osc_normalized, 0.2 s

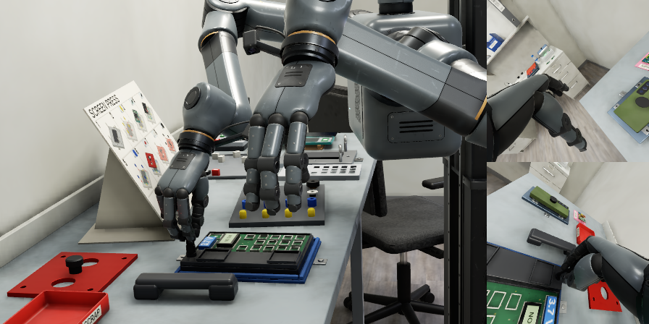R 436 207 71, -1 -1 -100, 50 86 -2, 4, tips 17 36 123, 24 56 125, 6 56 125, -13 42 57. L 283 598 248, -2 2 -100, -39 -92 -1, 96, tips 17 13 122, 29 -106 123, 6 -107 125, -18 -107 121. Base. Camera 297 1381 460, 4 -97 -23, -100 -2 -6

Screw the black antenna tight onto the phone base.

[0.003, 0.005, 0.000, -0.003, -0.003, -0.570, 1.00, 0.000, 0.000, 0.000, 0.000, 0.000, 0.000, 0.000, 0.000, 0.000, 0.000, 0.000, 0.000, 0.000, 0.000, 0.000, 0.000, 0.000, 0.000, -1.00, 0.000, 0.000, 0.000, 0.000, 0.000, 0.000, 0.000, 0.000, 0.000, 0.000, 0.000, 0.000, 0.000, 0.000, 0.000]
